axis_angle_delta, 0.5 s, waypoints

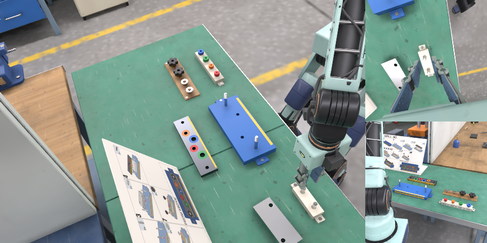R 524 230 91, -1 0 -100, -97 25 1, 30. Camera 927 397 841, -28 -56 -78, -79 59 -13

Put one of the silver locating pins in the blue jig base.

position: 0.5 -0.1 -4.7; rotation: 0.24 -0.82 0.52 0.8
